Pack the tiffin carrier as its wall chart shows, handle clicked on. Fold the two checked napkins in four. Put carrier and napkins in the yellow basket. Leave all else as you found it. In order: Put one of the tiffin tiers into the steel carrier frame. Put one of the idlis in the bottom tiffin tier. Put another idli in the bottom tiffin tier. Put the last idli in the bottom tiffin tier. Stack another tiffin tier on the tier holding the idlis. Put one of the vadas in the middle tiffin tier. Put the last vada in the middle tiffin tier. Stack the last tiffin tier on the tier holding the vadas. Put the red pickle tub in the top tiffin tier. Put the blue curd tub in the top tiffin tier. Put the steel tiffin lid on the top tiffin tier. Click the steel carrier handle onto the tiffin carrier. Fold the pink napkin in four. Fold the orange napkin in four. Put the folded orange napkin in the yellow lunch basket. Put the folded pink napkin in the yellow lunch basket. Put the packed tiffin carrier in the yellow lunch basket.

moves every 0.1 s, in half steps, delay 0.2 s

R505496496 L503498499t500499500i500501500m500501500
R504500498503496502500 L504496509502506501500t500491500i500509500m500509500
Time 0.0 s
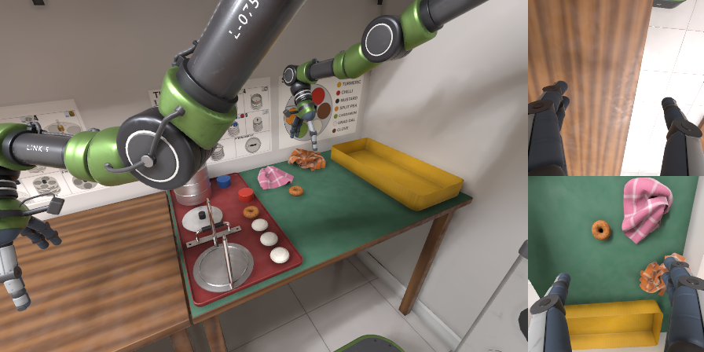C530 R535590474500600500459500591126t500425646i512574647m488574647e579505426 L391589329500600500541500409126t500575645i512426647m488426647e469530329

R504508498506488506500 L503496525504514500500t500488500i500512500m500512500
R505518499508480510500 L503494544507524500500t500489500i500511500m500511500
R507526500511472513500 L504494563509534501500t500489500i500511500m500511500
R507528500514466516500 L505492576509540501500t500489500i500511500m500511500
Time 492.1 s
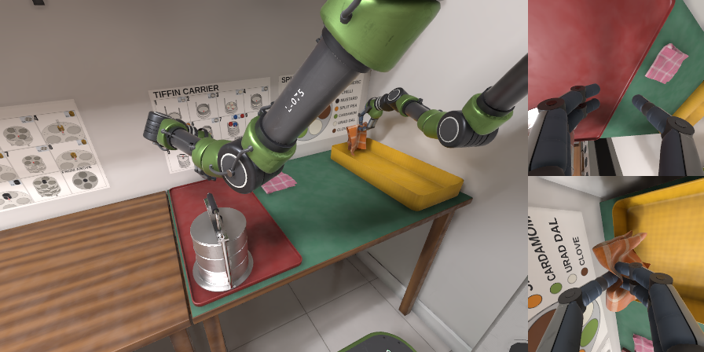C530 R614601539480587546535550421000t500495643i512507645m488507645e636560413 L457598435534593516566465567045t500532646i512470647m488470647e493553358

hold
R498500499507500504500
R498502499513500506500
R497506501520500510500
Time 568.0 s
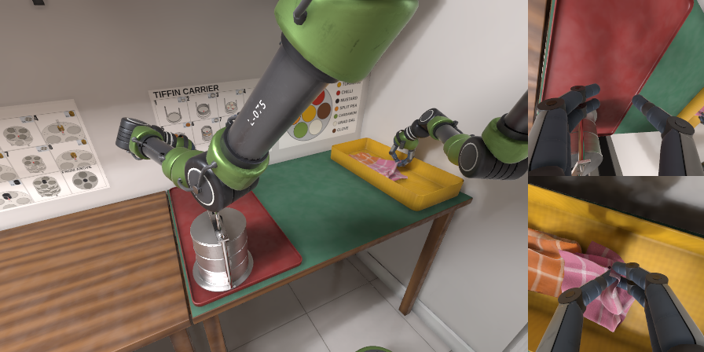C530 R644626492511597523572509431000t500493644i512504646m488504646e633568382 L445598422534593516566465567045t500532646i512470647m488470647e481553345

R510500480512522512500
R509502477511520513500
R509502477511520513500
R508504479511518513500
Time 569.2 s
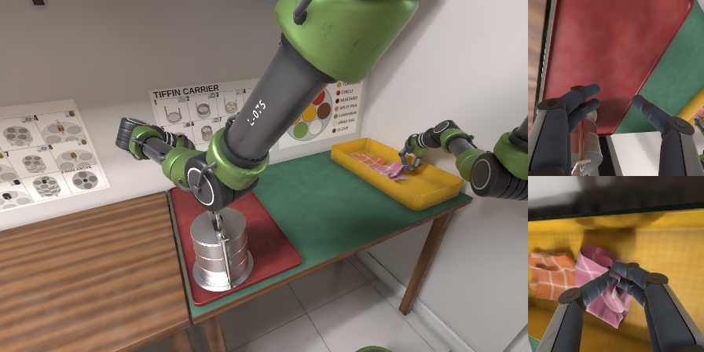C530 R647627485504594534549528417000t500494644i512504646m488504646e631572368 L445598422534593516566465567045t500532646i512470647m488470647e481553345

R499502497504502505500
R500506496508502510500
R501510494512502514500
R501512494516502517500
R501514491517504518500
R501516491518504520500
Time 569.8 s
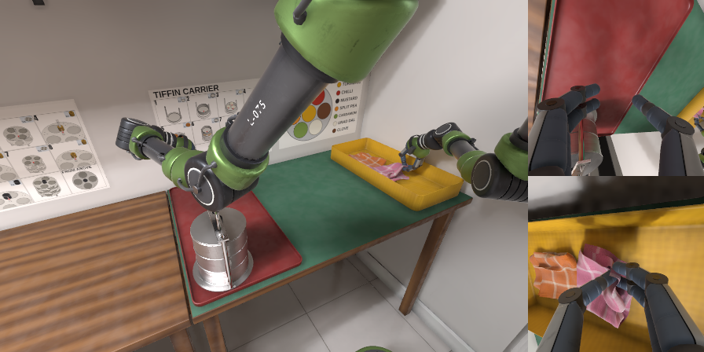C530 R647628485500593538547533418000t500494644i512504646m488504646e631572367 L445598422534593516566465567045t500532646i512470647m488470647e481553345

R500514493520504521500
R501514494520504521500
R500512493516504517500
R501510494512502512500
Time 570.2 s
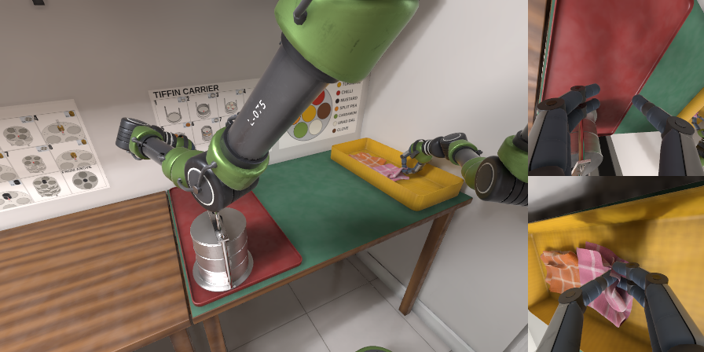C530 R647630484491588547541546421000t500494644i512504646m488504646e631572364 L445598422534593516566465567045t500532646i512470647m488470647e481553345

hold
hold
R501500498502500501500
hold
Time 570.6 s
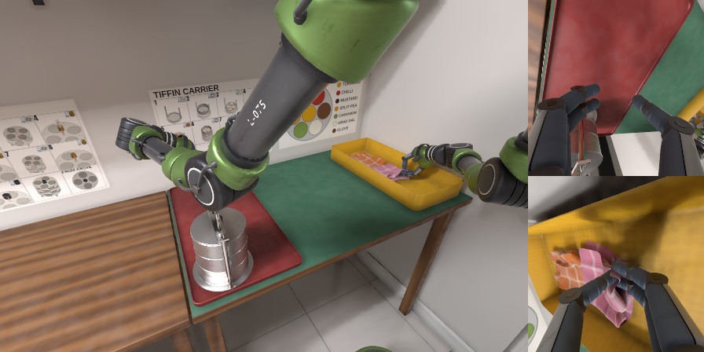C530 R647632483485583553536555425000t500494644i512504646m488504646e631573362 L445598422534593516566465567045t500532646i512470647m488470647e481553345

hold
hold
R502498497t500515492i500487493m500487493
R500496496t500503497i500498497m500499497
Rt500489501i500512500m500512500
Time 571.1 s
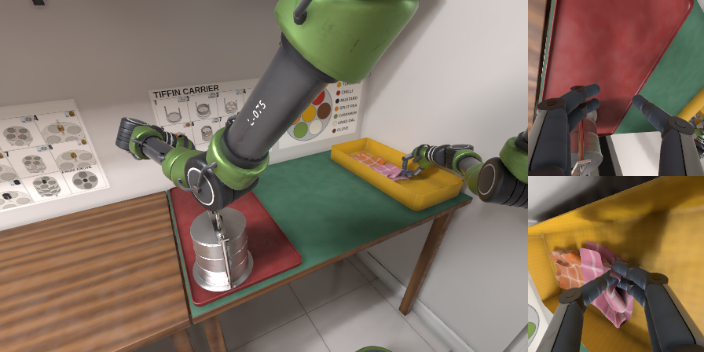C530 R647632483485583554536556425000t500494644i512504646m488504646e631573362 L445598422534593516566465567045t500532646i512470647m488470647e481553345

Rt500484502i500516501m500516501
Rt500483502i500517501m500516501
Rt500491501i500510501m500509501
Rt500497500i500504500
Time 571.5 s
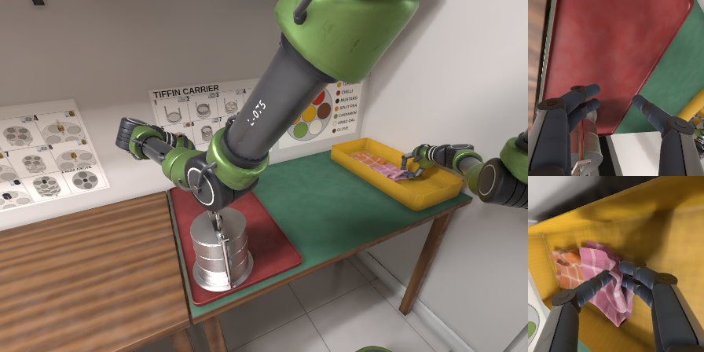C530 R647632483485583554536556425015t500483645i512515646m488515646e631573362 L445598422534593516566465567045t500532646i512470647m488470647e481553345

hold
hold
Ri500499500
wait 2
R503496490496500500500
R506492483492500498500
R509484473486500496500
R512478470484500495500
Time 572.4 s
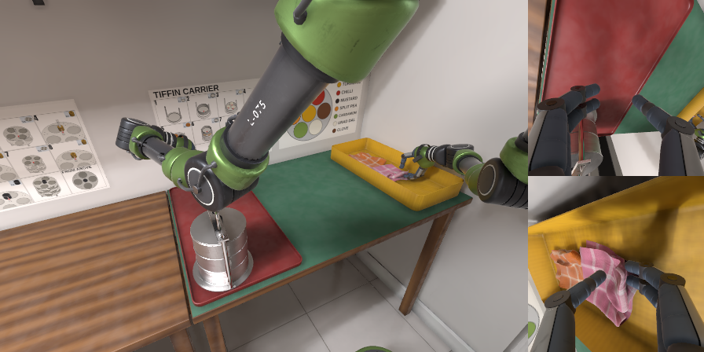C530 R647632483485583553536555425026t500477645i512521647m488521647e631573362 L445598422534593516566465567045t500532646i512470647m488470647e481553345

R508470472483500494500
R505462477481498493500
R498454487483496494500
R496452495483496494500
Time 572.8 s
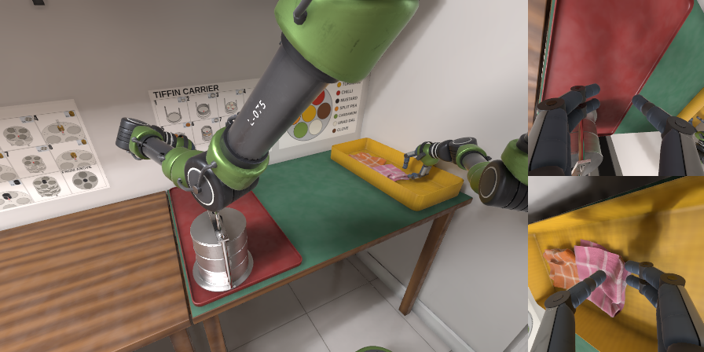C530 R648629478487588546537548420026t500477645i512521647m488521647e630573359 L445598422534593516566465567045t500532646i512470647m488470647e481553345

R492452502484496495500
R489456507485496493500
R482460515484496492500
R478466521483496494500
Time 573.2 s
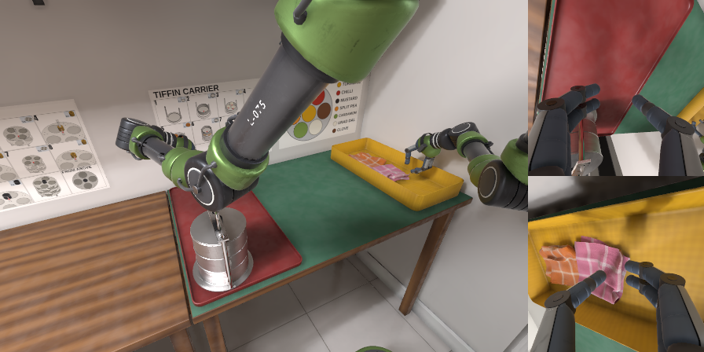C530 R647621477489592537540538417026t500477645i512521647m488521647e630573360 L445598422534593516566465567045t500532646i512470647m488470647e481553345

R473470528483496494500
R474476531483496494500
R473480533484494495500
R473482533484494495500
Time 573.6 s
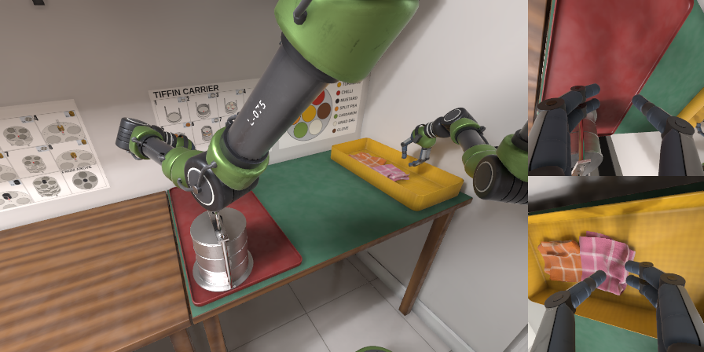C530 R644616480492596528544529415026t500477645i512521647m488521647e631572366 L445598422534593516566465567045t500532646i512470647m488470647e481553345

R477484526487496494500
R481488519490498497500
hold
hold
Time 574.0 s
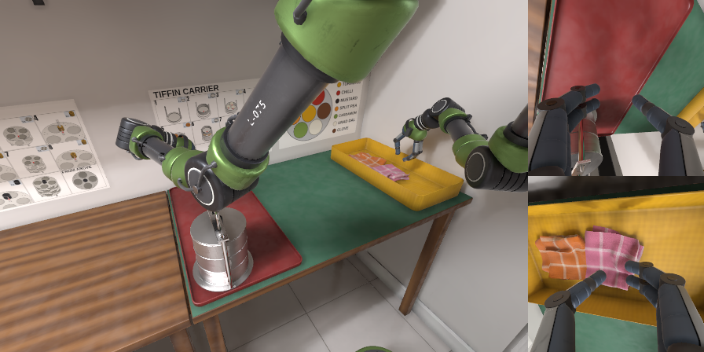C530 R640613485494598519547519414026t500477645i512521647m488521647e632570375 L445598422534593516566465567045t500532646i512470647m488470647e481553345

R500496500
hold
hold
hold
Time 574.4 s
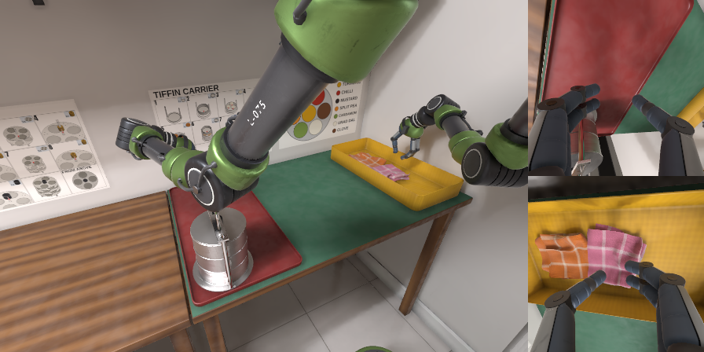C530 R638612486495598517547517414026t500477645i512521647m488521647e632570377 L445598422534593516566465567045t500532646i512470647m488470647e481553345

R498500503t500492500i500509500m500509500
R495502509498500499500t500483500i500517500m500517500
R492504514497500498500t500476500i500525500m500524500
R489504519496502500500t500473500i500527500m500527500
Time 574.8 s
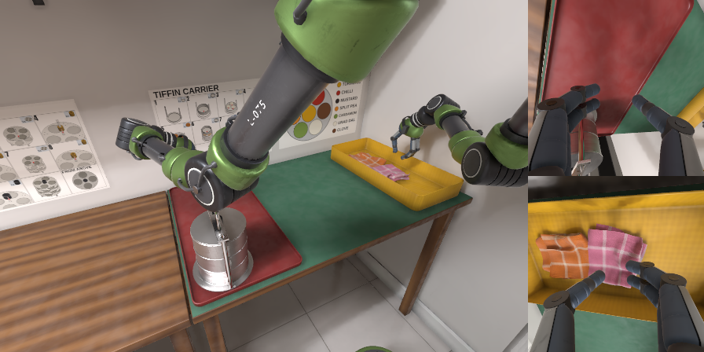C530 R638612487495598517547517414034t500474645i512524647m488525647e632569378 L445598422534593516566465567045t500532646i512470647m488470647e481553345

R489506522496502500500t500473500i500528500m500528500
R487504525496502500500t500473500i500527500m500527500
R486506522494502499500i500521499m500521499
R485504524495504497500t500487499i500513499m500513499
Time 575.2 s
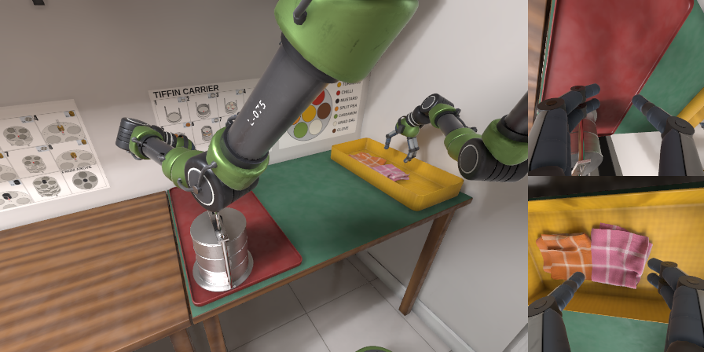C530 R636613490496599514547514413098t500442646i512556648m488557648e632568381 L445598422534593516566465567045t500532646i512470647m488470647e481553345

R486506522494504499500
R486504522
R488504523496502500500
R486504522496502500500
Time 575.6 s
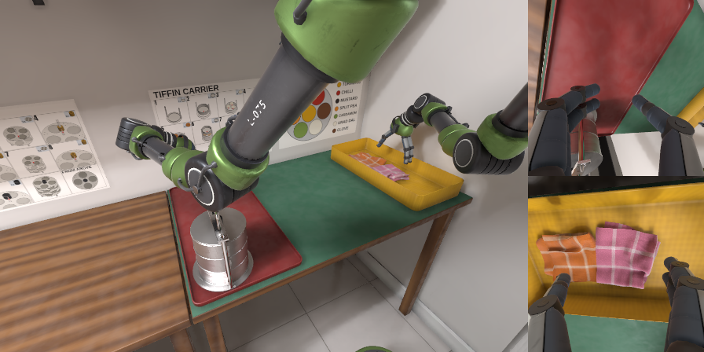C530 R634614494497599511545511412126t500425645i512574647m488574647e632567386 L445598422534593516566465567045t500532646i512470647m488470647e481553345

R487504525496504500500
R486506522495504497500
R486506522
R486506522494502499500
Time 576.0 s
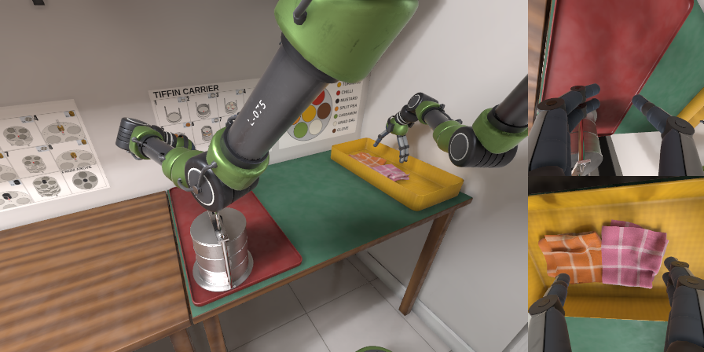C530 R632615498497600508544508411126t500424645i512574647m488574647e631564391 L445598422534593516566465567045t500532646i512470647m488470647e481553345

R488504523496502500500
R485504524496502500500
R486506522496502500500
R486508522494504499500
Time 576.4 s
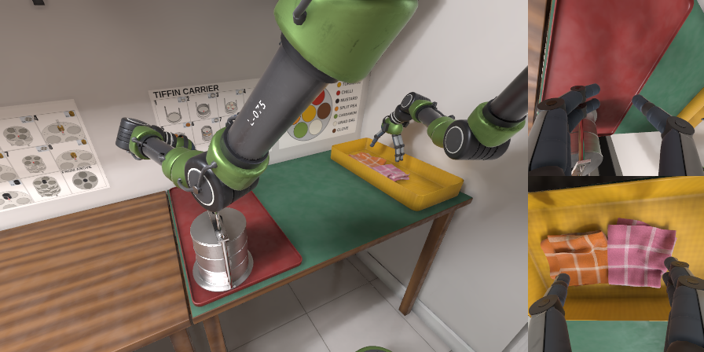C530 R630617502499600505543505410126t500424645i512574647m488574647e631562396 L445598422534593516566465567045t500532646i512470647m488470647e481553345

R489510522494504499500
R489514519494504499500
R491518515
R493520512
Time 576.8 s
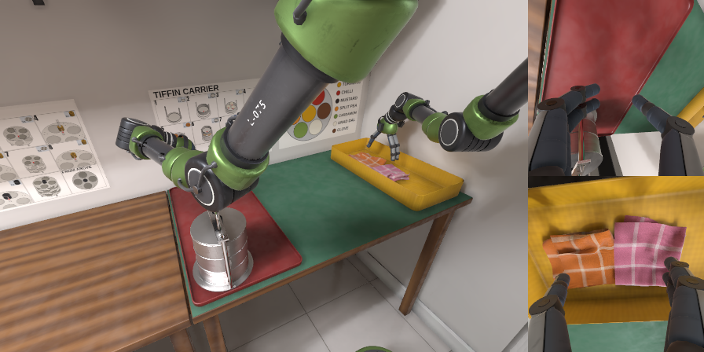C530 R627618506499600501541501409126t500424645i512574647m488574647e630559402 L445598422534593516566465567045t500532646i512470647m488470647e481553345

R495522509
R497524505
R499526502
R500526500
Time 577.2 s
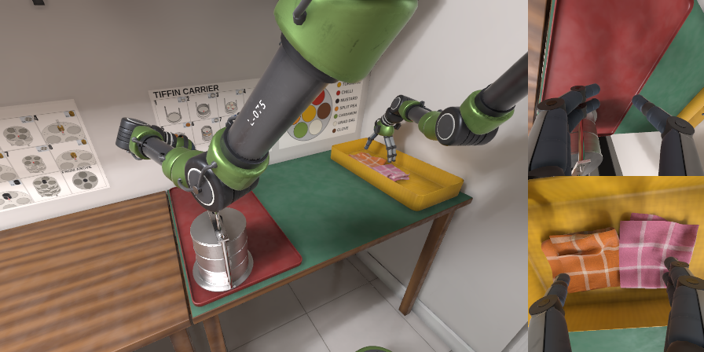C530 R626622508500600500540500408126t500424645i512574647m488574647e629556406 L445598422534593516566465567045t500532646i512470647m488470647e481553345

R501528498
R501526498
R499522497
R501516498
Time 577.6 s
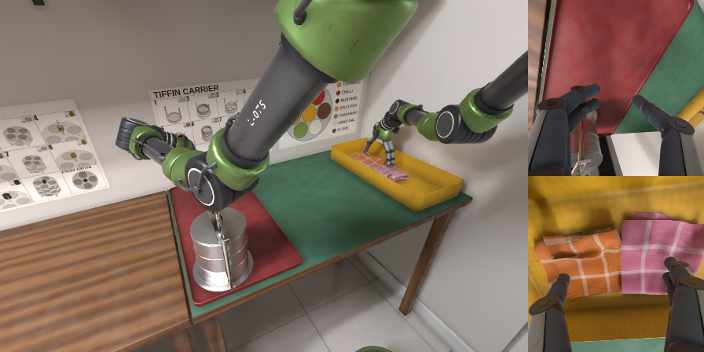C530 R626627509500600500540500409126t500424645i512574647m488574647e629555407 L445598422534593516566465567045t500532646i512470647m488470647e481553345

hold
hold
hold
hold
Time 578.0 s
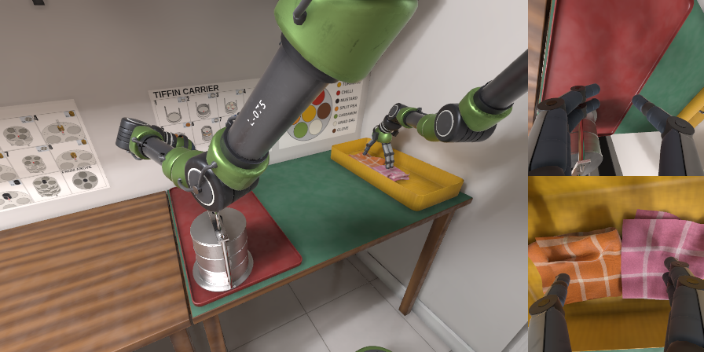C530 R626630509500600500540500409126t500424645i512574647m488574647e629555408 L445598422534593516566465567045t500532646i512470647m488470647e481553345

R499498497
R499500497
R499502497
R498504496
R498504496
R498506496
R498506496
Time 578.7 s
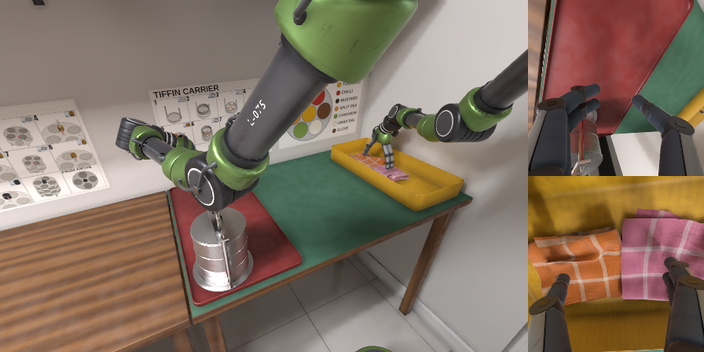C530 R626630509500600500540500408126t500424645i512574647m488574647e629555408 L445598422534593516566465567045t500532646i512470647m488470647e481553345

R498506496
R498506496
R498506496
R497506498
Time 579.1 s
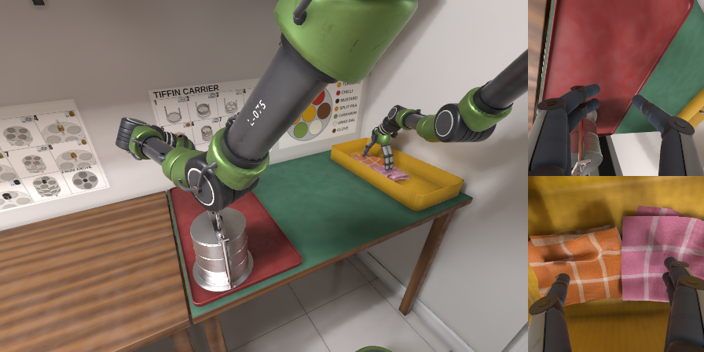C530 R625632508500600500540500408126t500424645i512574647m488574647e629555408 L445598422534593516566465567045t500532646i512470647m488470647e481553345

R497506498
R497506498
R499506497
R499506497
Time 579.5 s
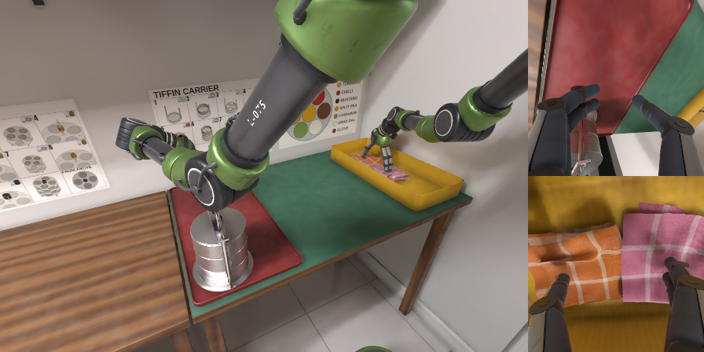C530 R624633508500600500540500408126t500424645i512574647m488574647e629554408 L445598422534593516566465567045t500532646i512470647m488470647e481553345

R499506497
R499506497
R499506497
R501506498
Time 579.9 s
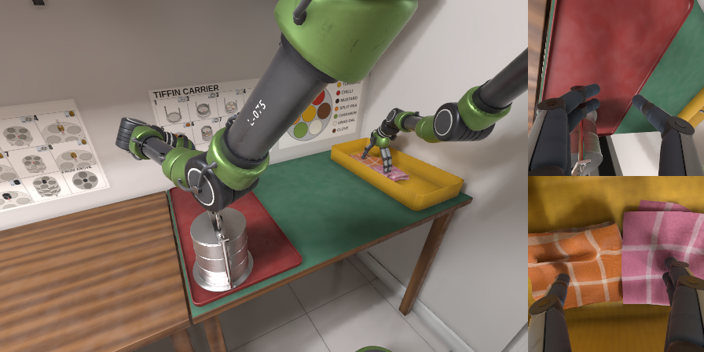C530 R624634508500600500540500408126t500424645i512574647m488574647e629554409 L445598422534593516566465567045t500532646i512470647m488470647e481553345

R501506498
R501506498
R501506498
R500506496
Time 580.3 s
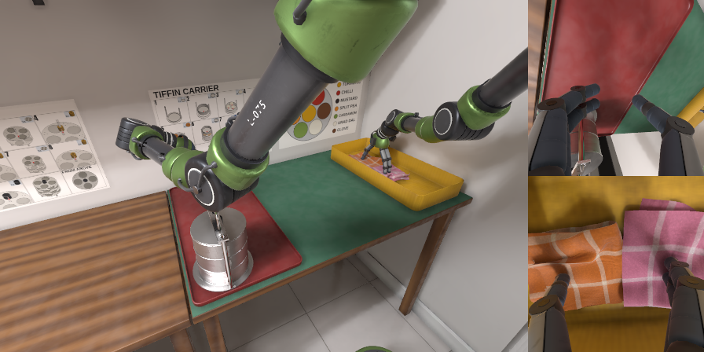C530 R624636508500600500540500408126t500424645i512574647m488574647e629554409 L445598422534593516566465567045t500532646i512470647m488470647e481553345

R500504496
R500504496m500499500
R501498498
Rt500501501
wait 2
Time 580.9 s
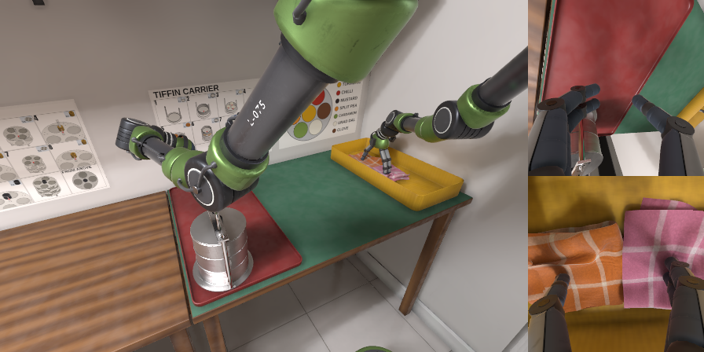C530 R624636508500600500540500408126t500424645i512574647m488574646e629553410 L445598422534593516566465567045t500532646i512470647m488470647e481553345

Ri500499500
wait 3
R498500499t500500499
R499500502
R498500503
R497498505
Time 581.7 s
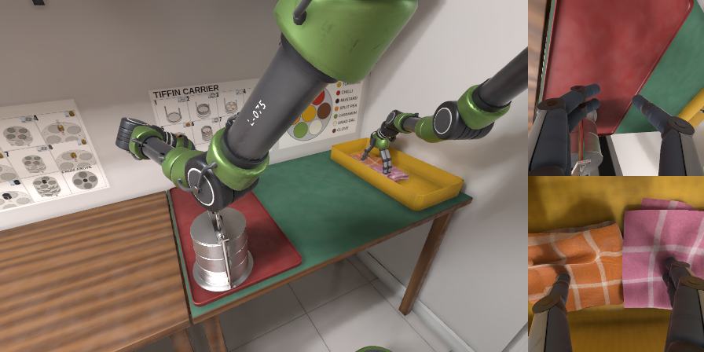C530 R624636508500600500540500408126t500425646i512574646m488574646e629553410 L445598422534593516566465567045t500532646i512470647m488470647e481553345

R497498505
R497498505
R497500505
R497500505501500498500t500500501i500499501
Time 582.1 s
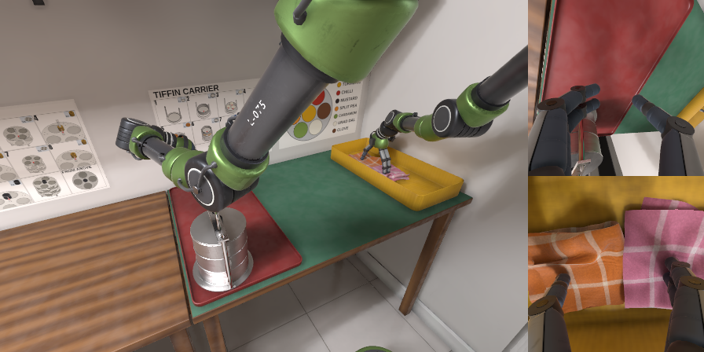C530 R624636509500600500540500408126t500425645i512574646m488575646e629552411 L445598422534593516566465567045t500532646i512470647m488470647e481553345

R498500503
R498500503m500498501
Ri500498501
hold
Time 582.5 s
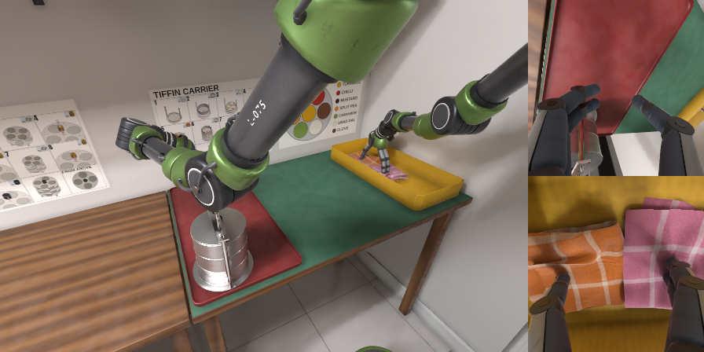C530 R623636510500600500540500408126t500425645i512575646m488575646e628551413 L445598422534593516566465567045t500532646i512470647m488470647e481553345

hold
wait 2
R500500500i500498501
R499500502
R498500503t500501499i500497500
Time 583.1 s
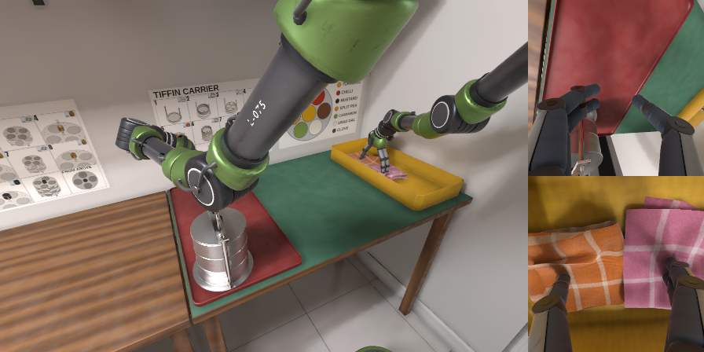C530 R623636511501600500540500408126t500425646i512575647m488574647e628550413 L445598422534593516566465567045t500532646i512470647m488470647e481553345

R497500505m500498501
R497500505
R497500505
R498500503t500499500
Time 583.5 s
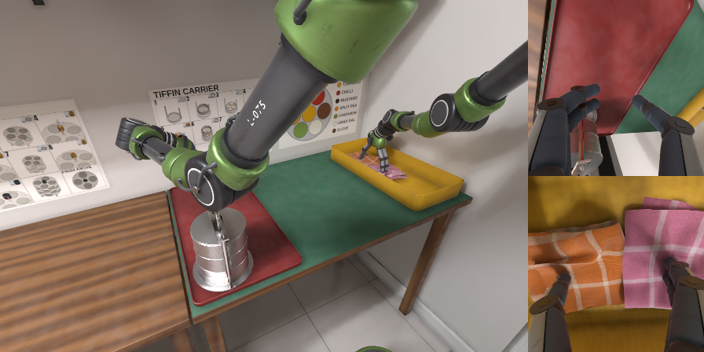C530 R623636512501600500540500408126t500426645i512573647m488574647e628549414 L445598422534593516566465567045t500532646i512470647m488470647e481553345

R498498503i500500501
R498498503
R497500505
R497500505i500500501
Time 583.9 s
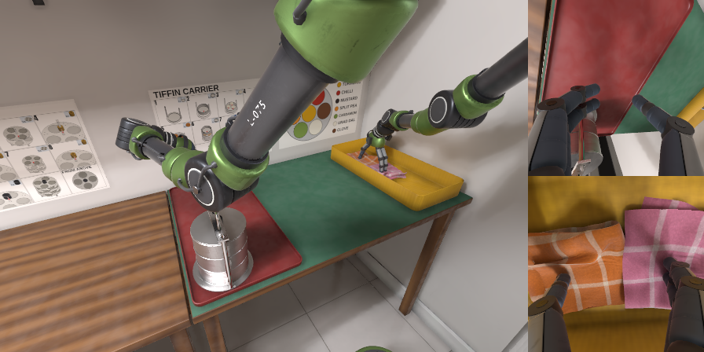C530 R622636513501600500540500408126t500425645i512573647m488574647e628548416 L445598422534593516566465567045t500532646i512470647m488470647e481553345

R498500503i500499500m500497501
Ri500499500
R500500500t500499501
hold
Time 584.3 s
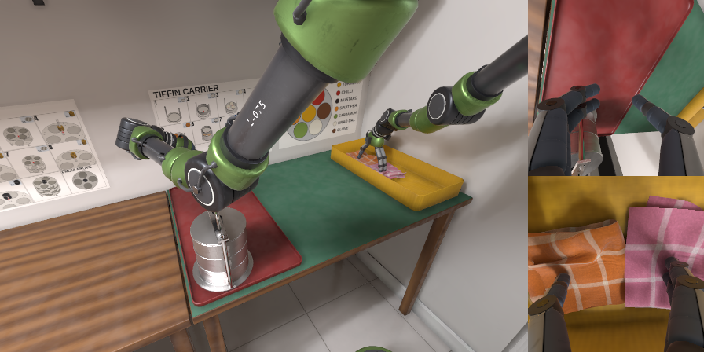C530 R621636514501600500540500408126t500425645i512575647m488574647e628546418 L445598422534593516566465567045t500532646i512470647m488470647e481553345

hold
Rt500501500
Rm500498500
Rt500501500
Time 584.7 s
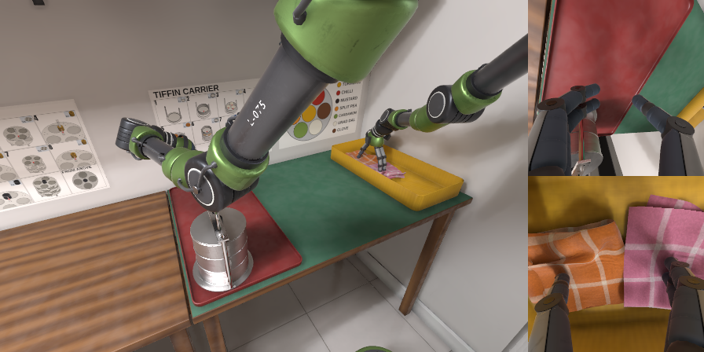C530 R621636514501600500540500408126t500424646i512574647m488574647e627545419 L445598422534593516566465567045t500532646i512470647m488470647e481553345

Rt500501500
hold
R502496497t500502500m500499501
R502490497
R502482497
